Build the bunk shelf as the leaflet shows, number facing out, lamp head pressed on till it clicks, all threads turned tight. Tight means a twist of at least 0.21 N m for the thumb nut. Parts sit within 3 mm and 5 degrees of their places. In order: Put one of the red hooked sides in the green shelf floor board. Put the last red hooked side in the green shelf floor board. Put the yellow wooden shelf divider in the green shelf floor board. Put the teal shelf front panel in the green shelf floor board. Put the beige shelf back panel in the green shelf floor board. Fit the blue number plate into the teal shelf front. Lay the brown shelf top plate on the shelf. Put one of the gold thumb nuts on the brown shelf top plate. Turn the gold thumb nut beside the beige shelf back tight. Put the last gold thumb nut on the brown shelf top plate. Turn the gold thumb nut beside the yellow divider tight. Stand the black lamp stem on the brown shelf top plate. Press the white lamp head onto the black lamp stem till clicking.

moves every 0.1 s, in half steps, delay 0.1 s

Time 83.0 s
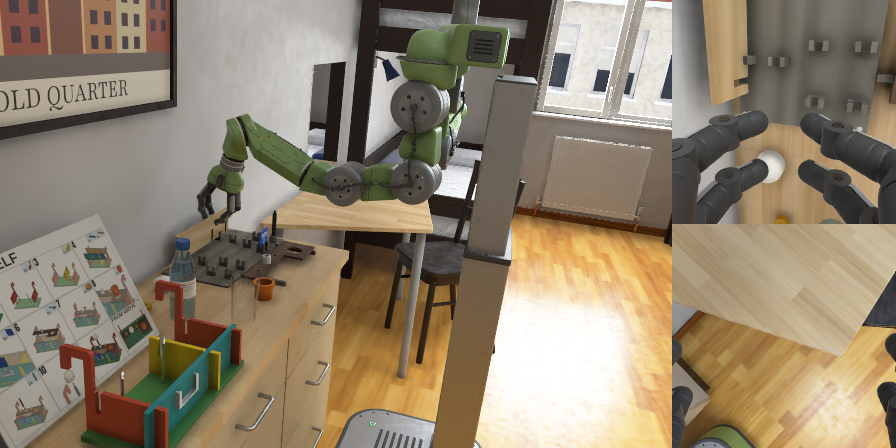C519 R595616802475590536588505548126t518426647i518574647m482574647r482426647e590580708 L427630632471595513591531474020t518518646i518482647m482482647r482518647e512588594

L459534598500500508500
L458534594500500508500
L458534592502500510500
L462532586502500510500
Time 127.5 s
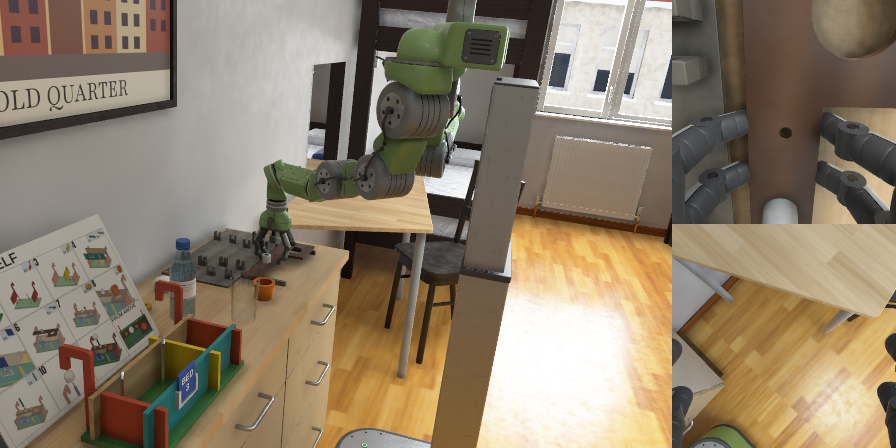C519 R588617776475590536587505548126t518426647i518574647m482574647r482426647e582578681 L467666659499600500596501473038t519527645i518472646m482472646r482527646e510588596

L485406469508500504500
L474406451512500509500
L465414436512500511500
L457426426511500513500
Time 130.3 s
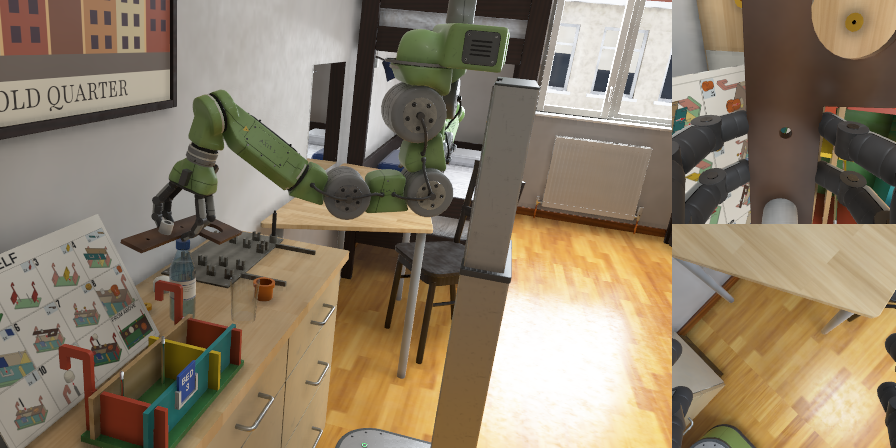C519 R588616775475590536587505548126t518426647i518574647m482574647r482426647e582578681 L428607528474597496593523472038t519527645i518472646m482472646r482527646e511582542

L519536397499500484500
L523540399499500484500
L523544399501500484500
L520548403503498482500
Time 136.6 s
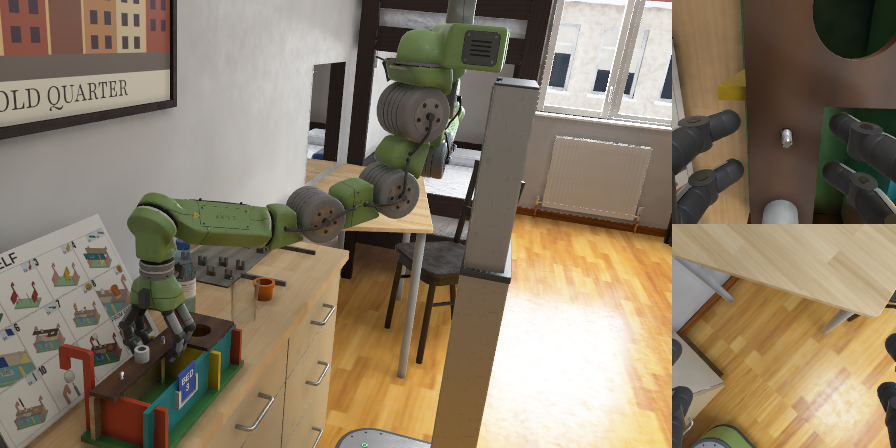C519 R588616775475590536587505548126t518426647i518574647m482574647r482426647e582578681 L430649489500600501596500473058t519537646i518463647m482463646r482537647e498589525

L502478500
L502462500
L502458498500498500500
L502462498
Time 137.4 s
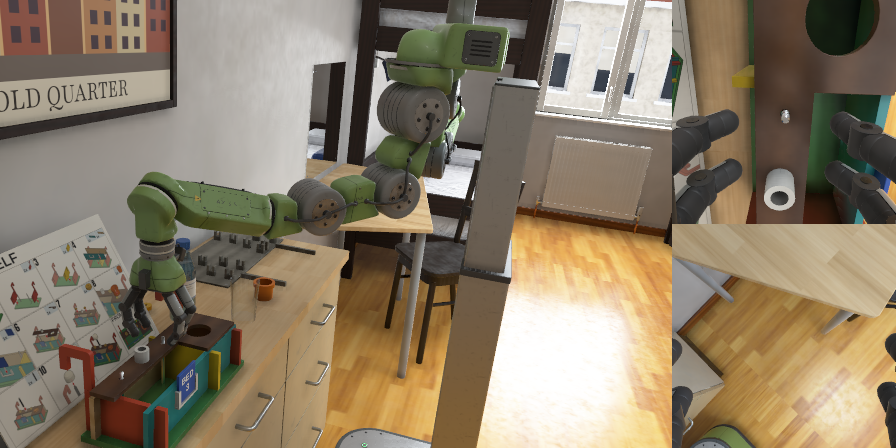C519 R588616775475590536588505548126t518426647i518574647m482574647r482426647e582578681 L430640489500600501596500473058t519537647i518463647m482463646r482537647e498585525

L492486510500492500500t500494500i500506500m500506500r500494500
L481472521500482500500t500488500i500512500m500512500r500488500
L470460533500472500500t500488500i500512500m500512500r500488500
L464452538502468500500t500489500i500512500m500512500r500488500
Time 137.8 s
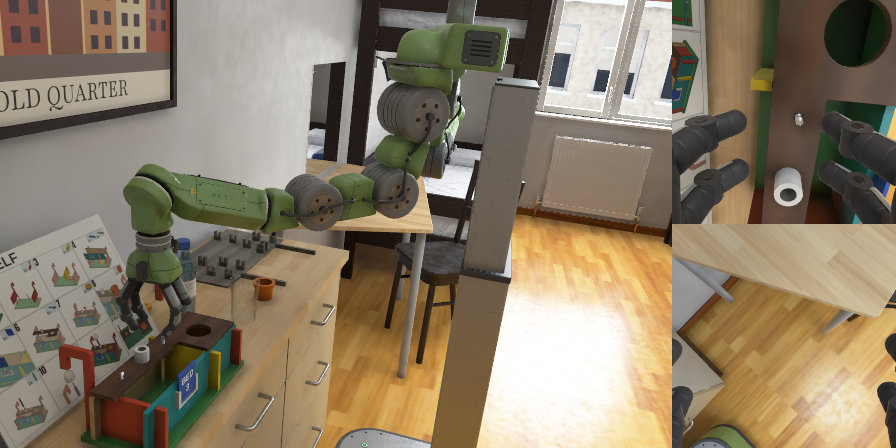C519 R588616775475590536588505548126t518426647i518574647m482574647r482426647e582578681 L427636492500600501598500482042t519528647i518470647m482471646r482530647e496583525

L460446542502464500500t500494500i500506500m500505500r500495500
L460446544502462500500i500505500m500505500r500495500
L460448548502462500500t500492497i500510496m500509497r500490497
L462452550502464500500t500499500i500502500m500501500r500498500
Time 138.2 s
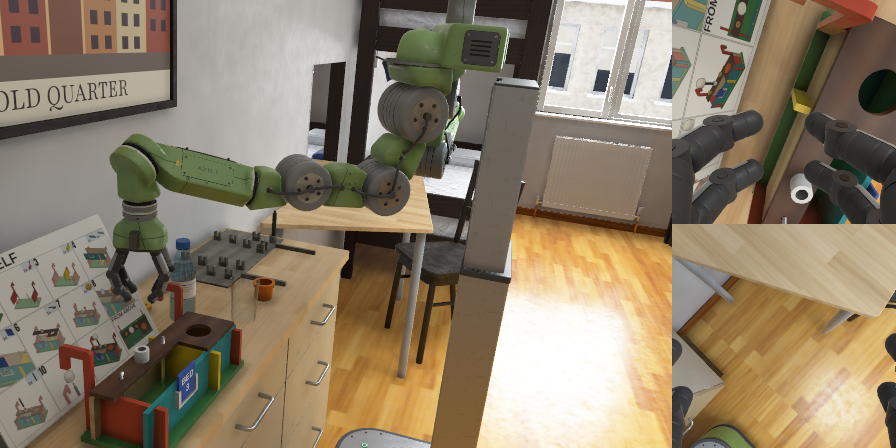C519 R587616775475590536587505548126t518426647i518574647m482574647r482426647e582578681 L417624503500600502599500512022t519519646i518481646m482481646r482520646e489572528

L461454554502464502500m500499501
L463460558502462502500e475472521
L465466562502462500500e475482525
L467472567502464500500i500499500e477482527
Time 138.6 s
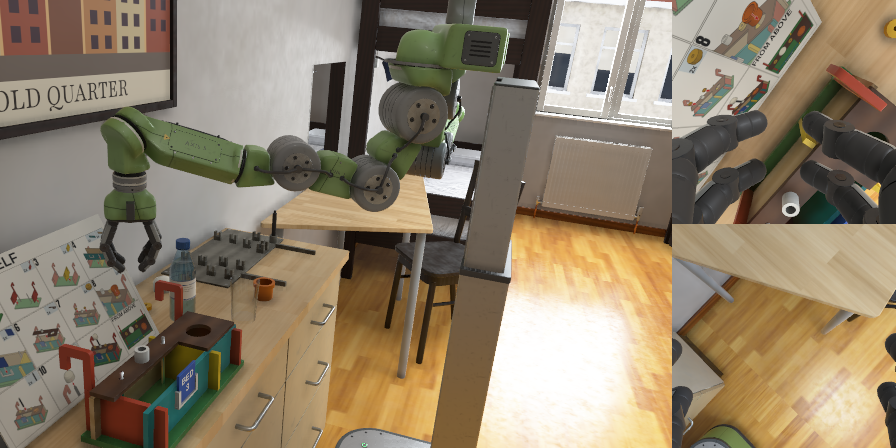C519 R588616775475590536588505548126t518426647i518574647m482574647r482426647e582578681 L410616514499600503593500536022t519519647i518481647m482480647r482520646e485566532

L471476569502464500500e481486529
L473482571502462502500e483490531
Re500498500 L477488573502462502500e484496533
Re500494500 L479492575502464502500e484500535
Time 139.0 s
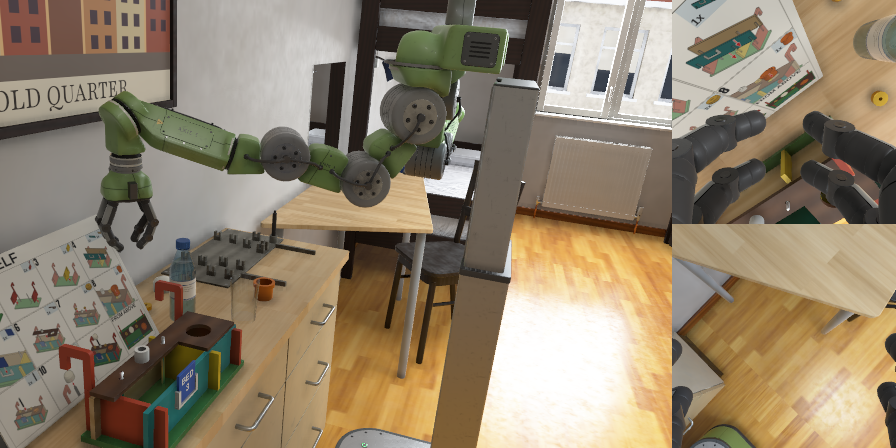C519 R587616775475590536588505548126t518426647i518574647m482574647r482426647e582579681 L403611529498600503580500560023t519519647i518480647m482480647r482520647e480563538

L482502577502464500500e490502536
L486508577502462502500e494500536
L493518576502462502500e500504536
L497526574502464502500e500508536
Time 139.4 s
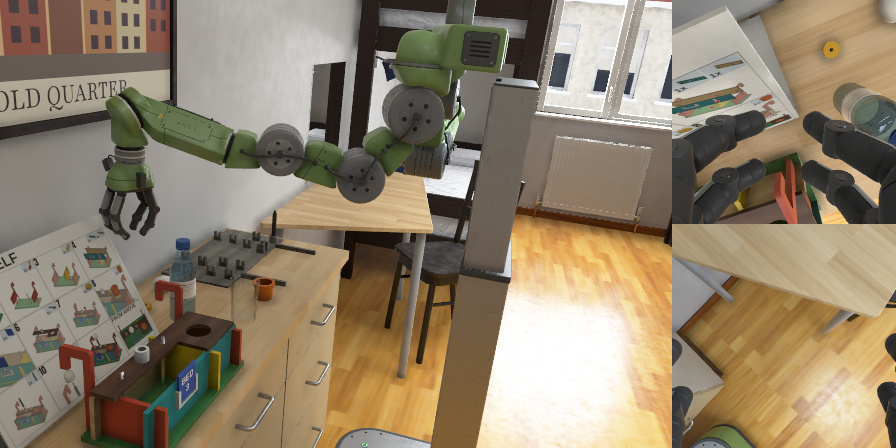C519 R588616775475590536587505548126t518426647i518574647m482574647r482426647e582578681 L399613548496600503558500582023t519519647i518480647m482480647r482520647e478563548

L501534570500464502500e504514534
L503542566500462502500e507520532
Re500500500 L505554556502462500500e505528528
L504562546502464502500
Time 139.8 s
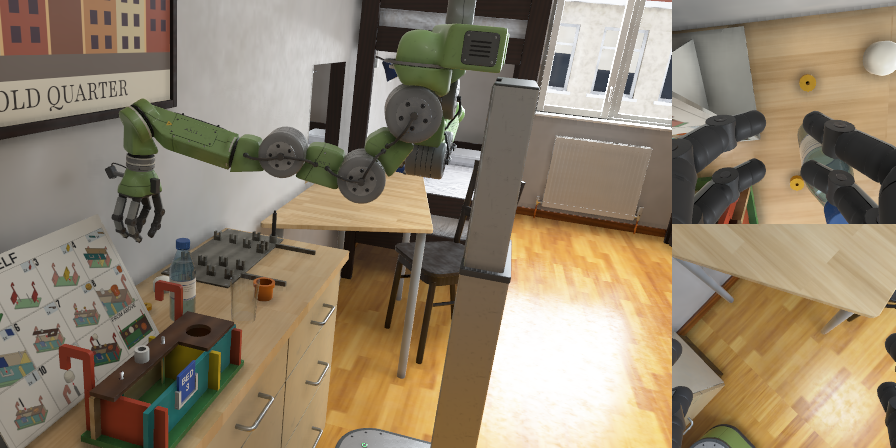C519 R588617776475590536588505548126t518426647i518574647m482574647r482426647e582578681 L399622562495600502533500594023t519519647i518480647m482480647r482520647e479567554

L502568534502464502500
L503574526502464502500
L503582518500468502500
L503590514500476502500
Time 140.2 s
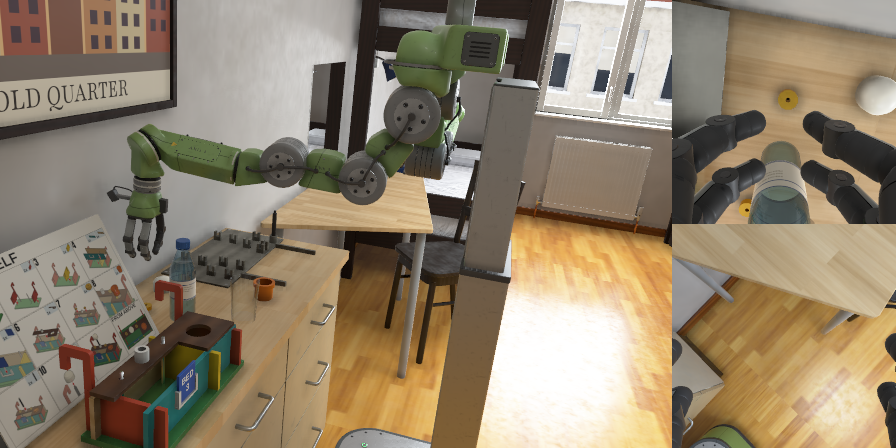C519 R588616776475590536587505548126t518426647i518574647m482574647r482426647e582577681 L399639569494600500508500600023t519519647i518480647m482480647r482520647e480573558

L502596508500486502500
L500594502
L500578498
L500554498
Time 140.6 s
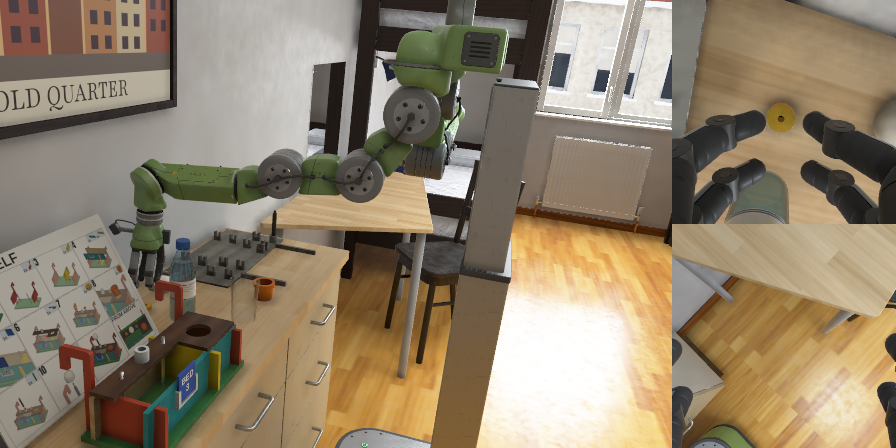C519 R588616776475590536587505548126t518426647i518574647m482574647r482426647e582578681 L399656570494600500501500600023t519519647i518480647m482480647r482520647e479578559

L502528498
hold
hold
hold
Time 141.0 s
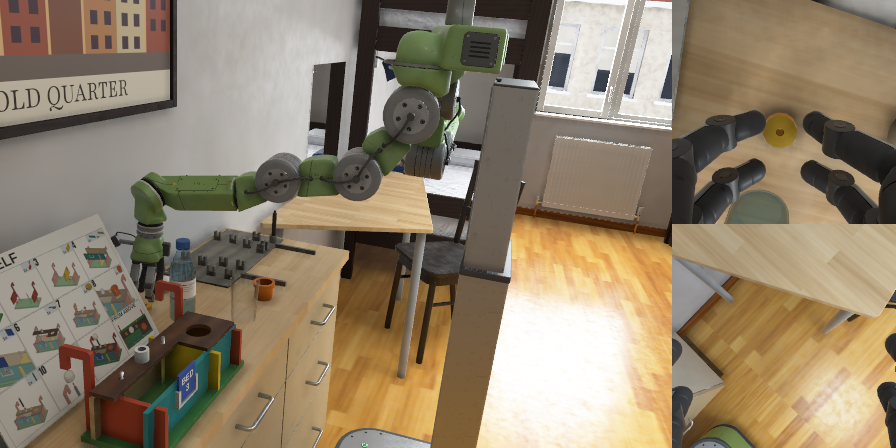C519 R588616775475590536587505548126t518426647i518574647m482574647r482426647e582578681 L399662570493600500502500600023t519519647i518480647m482480647r482520647e478581559

hold
hold
L502498496
hold
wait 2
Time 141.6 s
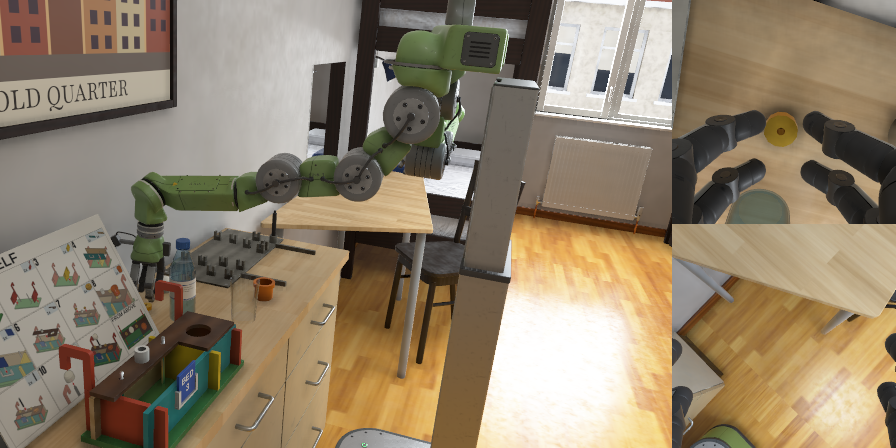C519 R588616776475590536587505548126t518426647i518574647m482574647r482426647e582578681 L399662570493600500502500600023t519519647i518480647m482480647r482520647e478581559

Re498490498 L500516496e492490500
L500532496
L500538496
L500532494
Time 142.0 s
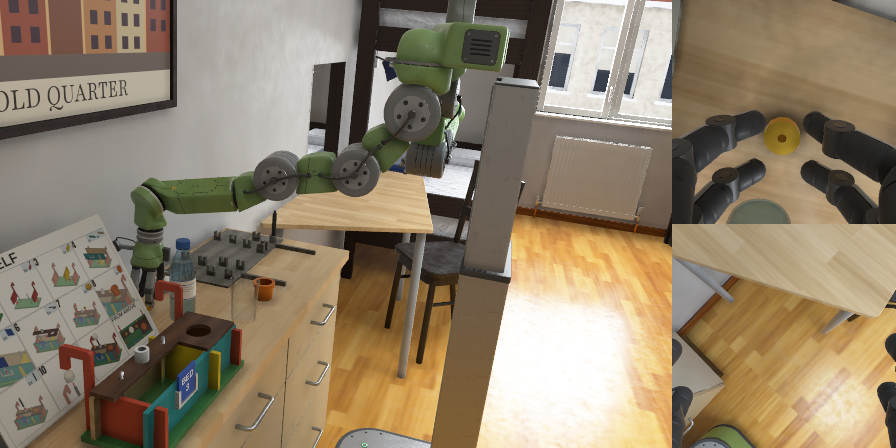C519 R588617775475590536587505548126t518426647i518574647m482574647r482426647e582576681 L399667570493600500502500600023t519519647i518480647m482480647r482520647e476580559

L500516496
L502504498
hold
hold
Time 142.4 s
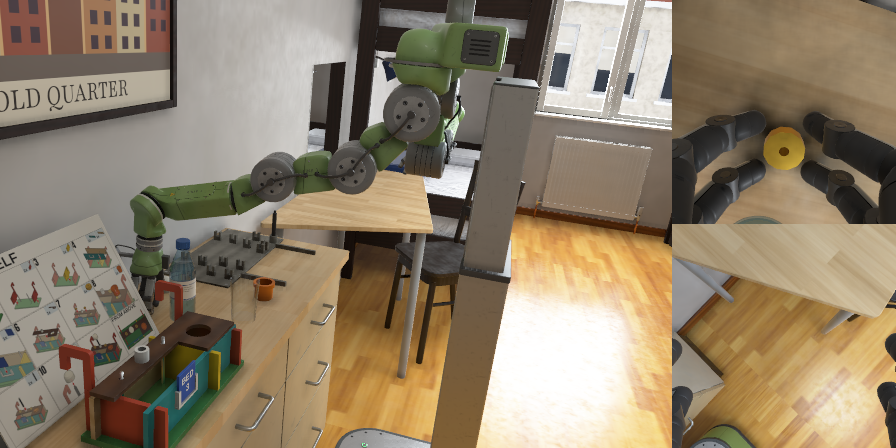C519 R588616775475590536587505548126t518426647i518574647m482574647r482426647e582576681 L399670570493600500502500600023t519519647i518480647m482480647r482520647e475580559

Lt500497500i500503500m500503500r500497500
Lt500494500i500505500m500505500r500495500
Li500505500m500505500
Lt500494500i500505500m500506500r500495500
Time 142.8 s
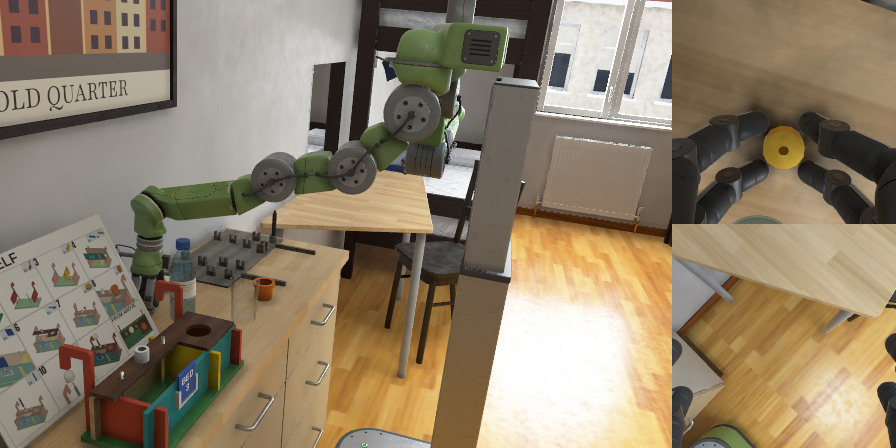C519 R588616776475590536587505548126t518426647i518574647m482574647r482426647e582576681 L399670570493600500502500600014t519514647i518484647m482484647r482516647e475580559

Lt500494500i500505500m500506500r500495500
Lt500495500i500505500m500506500r500495500
Lt500494500i500505500m500506500r500495500
Lt500495500i500506500m500503500r500495500
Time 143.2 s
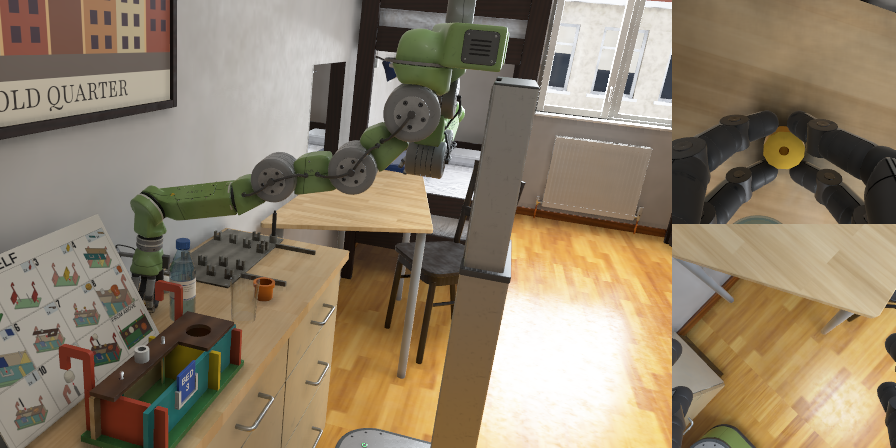C519 R588616776475590536587505548126t518426647i518574647m482574647r482426647e582576681 L399670570493600500502500600002t519508647i518490647m482490647r482511647e475580559

Li500506500m500500499r500495500
Lt500498499i500503499m500504498r500498499
Lt500495497i500507496m500510496r500493496
Lt500491495i500511493m500514494r500489494
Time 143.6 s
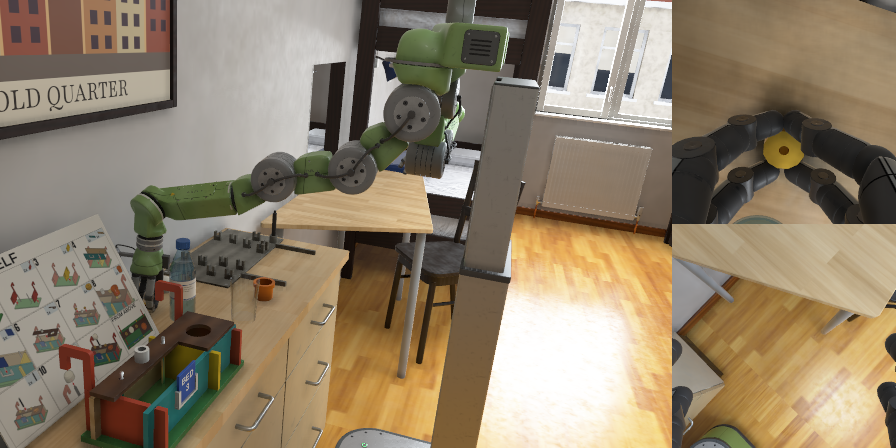C519 R588616776475590536587505548126t518426647i518574647m482574647r482426647e582576681 L399670570493600500502500600000t519506647i518493647m482492646r482508646e475580559

Lt499490495i500513493m500514494r500488494
Li500512494
hold
hold
L502474498e512510497
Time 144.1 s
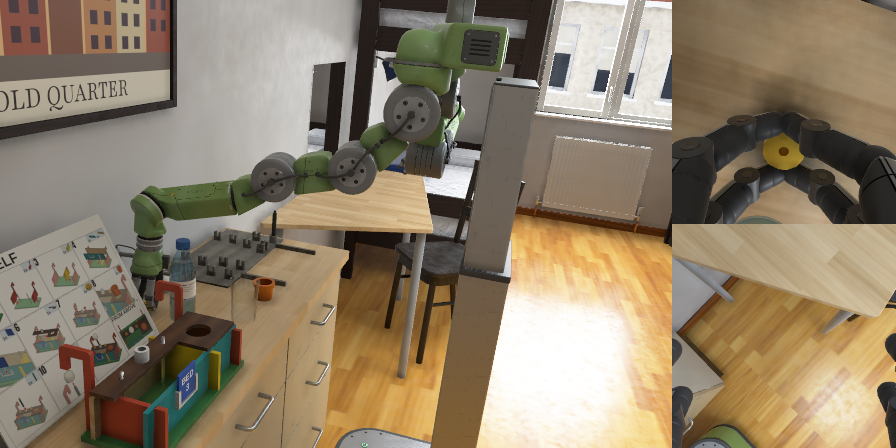C519 R588616776475590536587505548126t518426647i518574647m482574647r482426647e582576681 L399670570493600500502500600000t519505646i518493646m482495645r482507645e475580559

L502446498e518512497
L502420496
L504402494
L505394488502496500500
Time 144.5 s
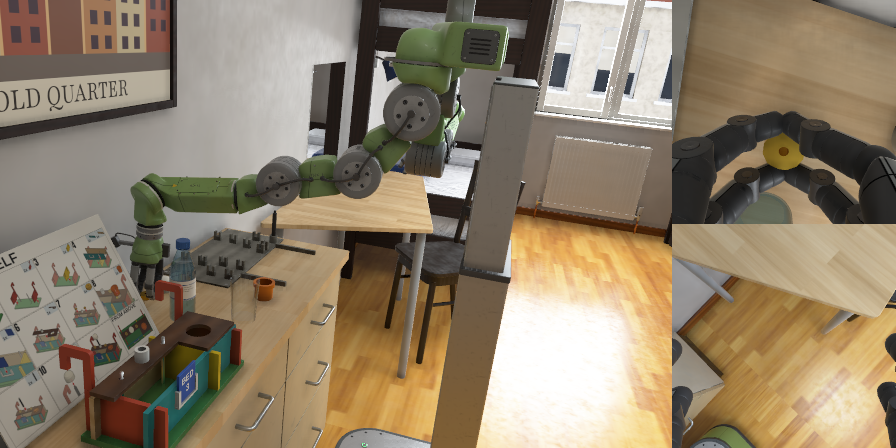C519 R588616776475590536587505548126t518426647i518574647m482574647r482426647e582576680 L399660570493600500502500600000t519505646i518493646m482495645r482507645e479582558

L505394480502492500500
L507398468500486498500
L510404454500482498500
L515420433500480498500
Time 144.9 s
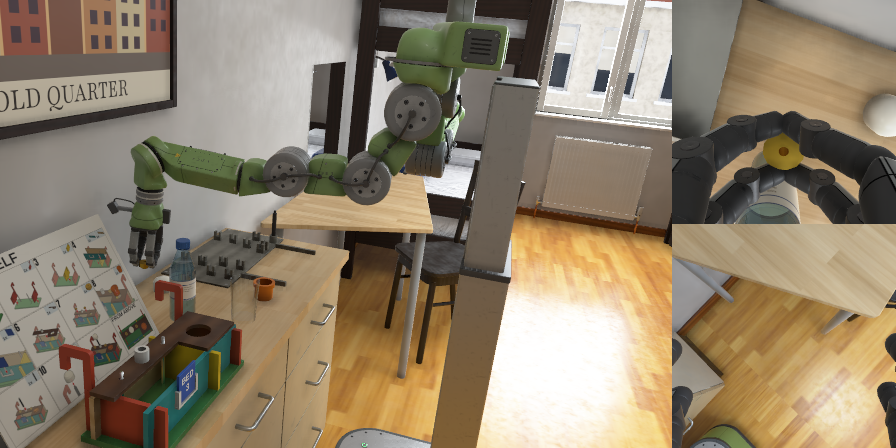C519 R588617776475590536588505548126t518426647i518574647m482574647r482426647e582576680 L400638566492600500496500600000t519505646i518493646m482495645r482507645e482575556

L520442415500478498500
L525462401500478498500
L525480393500478498500
L525490391500478498500
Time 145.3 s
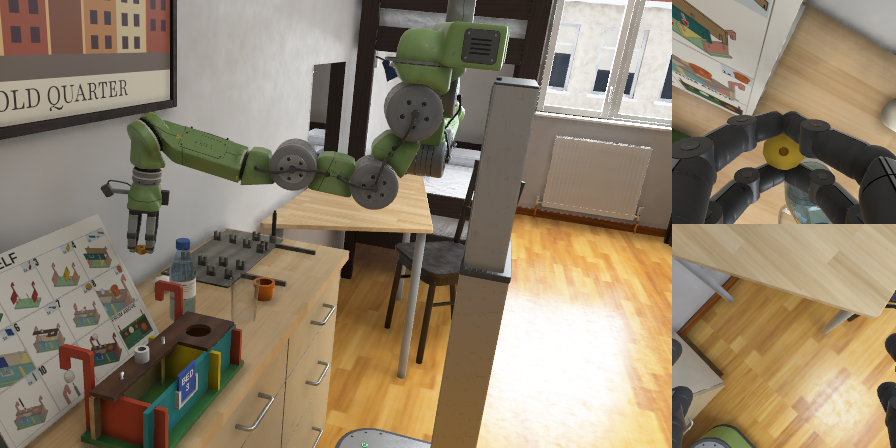C519 R588616776475590536587505548126t518426647i518574647m482574647r482426647e582576680 L404624550492600499481500598000t519505646i518493646m482495645r482507645e485571549

L525494393500480498500
L523498395500480500500
L525502393500480500500e512508459
L525504393498480500500e510508458
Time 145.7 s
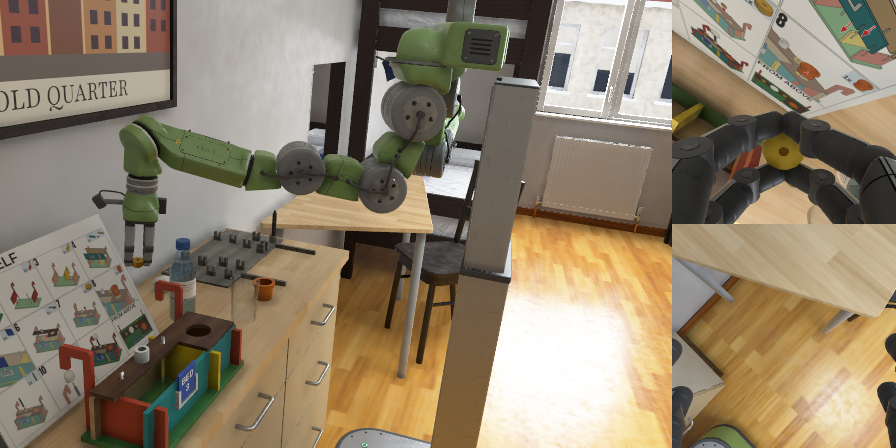C519 R588616775475590536587505548126t518426647i518574647m482574647r482426647e582576681 L409623524493600498464499593000t519505646i518493646m482495645r482507645e489571538

L525506395498478500500e506504458
Re500498500 L523510395500478500500e502504458
L525514395500480500500
L525518397498480500500
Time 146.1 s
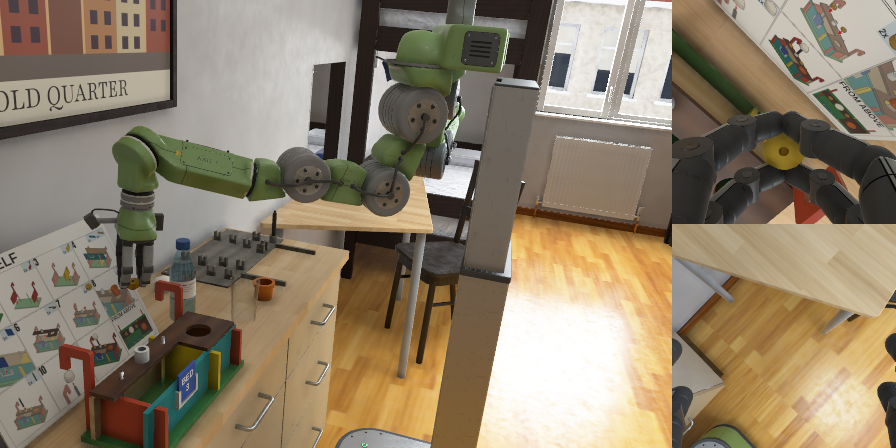C519 R588616775475590536587505548126t518426647i518574647m482574647r482426647e582576681 L414625504493600497452499588000t519505646i518493646m482495645r482507645e490571531

L525522397498480500500
L525526397500480500500
L523528399500480500500
L522530403498480502500
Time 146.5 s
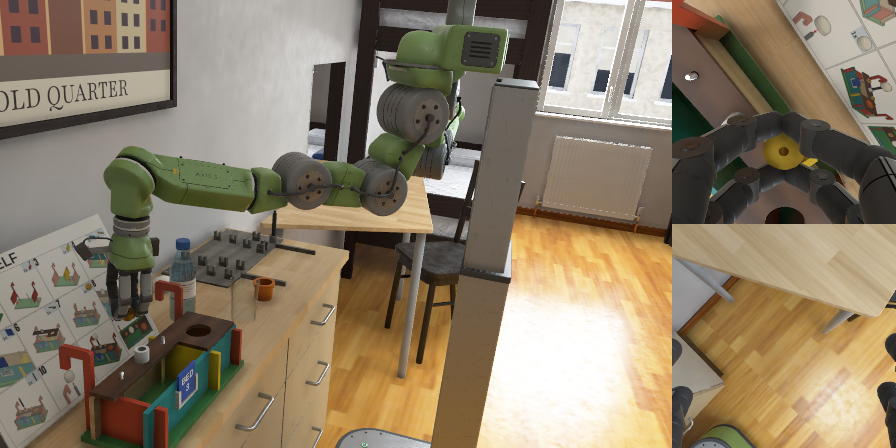C519 R588616775475590536587505548126t518426647i518574647m482574647r482426647e582576681 L419631479495600497438499578000t519505646i518493646m482495645r482507645e489571518

L520530411498480502500
L517528435498486500500
L512522459498492500500
L505512482
